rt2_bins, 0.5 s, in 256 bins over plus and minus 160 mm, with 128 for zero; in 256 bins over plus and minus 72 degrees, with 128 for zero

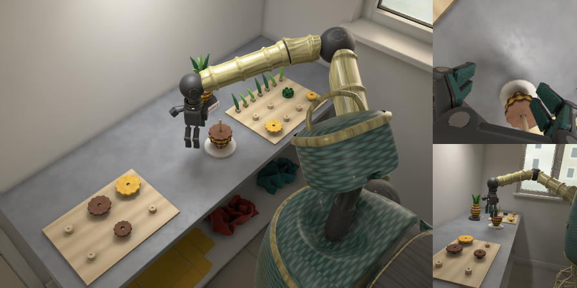R 715 -140 911, -1 1 -100, 64 -77 -1, 105. Base. Camera -132 499 1997, 51 -45 -73, -66 -75 -1

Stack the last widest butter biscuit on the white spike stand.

0 143 223 122 128 128 130 16 128 128 128
